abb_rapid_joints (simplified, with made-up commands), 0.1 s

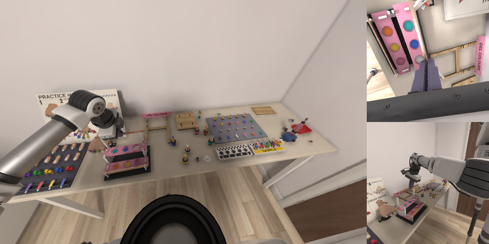R joints -94 96 76 124 87 83 57, 641 203 208, 31 1 -95, 95 2 31, 3. Torso joints 632. Base. Head -10 45. Camera 250 -14 626, 70 -12 -71, -17 -98 0
MoveAbsJ [-93.6,96.4,75.9,123.6,86.9,82.9,56.9], v10, fine, tool0;
g_MoveTo 3.2;
Set_torso [632.0];
Set_base [0.0,0.0,0.0];
Set_head [-10.0,44.9];

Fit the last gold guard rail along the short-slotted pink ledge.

MoveAbsJ [-100.0,91.0,81.7,129.3,94.3,79.0,57.9], v400, fine, tool0;
g_MoveTo 0.2;
Set_base [0.1,-0.2,0.0];
